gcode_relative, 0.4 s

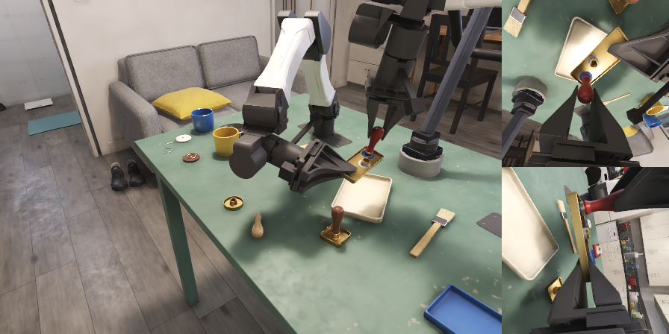R 289 38 111, -50 82 -27, -2 30 95, 8. L 222 34 171, -1 -22 -98, 74 -66 14, 23. Camera 713 426 450, -40 -76 -51, -87 49 -5

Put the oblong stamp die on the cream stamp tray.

T1 G91 G1 X-0.5 Y-0.1 Z0.5 A-0.1 B0.2 C-0.1 S26.3
T2 G91 G1 X-0.1 Y0.3 Z-0.8 A0.0 B0.0 C0.0 S11.1
